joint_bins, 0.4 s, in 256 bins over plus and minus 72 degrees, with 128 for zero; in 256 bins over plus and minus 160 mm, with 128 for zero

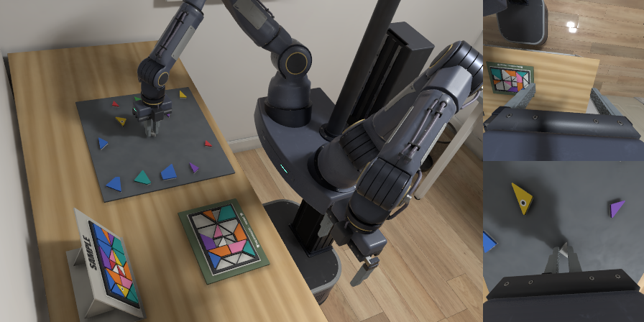R joints 16 46 16 96 -45 47 -70, 499 -235 30, 0 0 -100, -99 -15 -1, 15. L joints 10 1 -22 95 -17 74 -28, 330 461 273, 0 0 -100, 0 100 0, 110. Torso joints 535. Base. Camera 824 749 1000, -40 -57 -71, -89 42 16

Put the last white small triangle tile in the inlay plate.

112 125 123 131 135 129 164 19 128 128 128 128 128 128 128 255 128 128 128 128
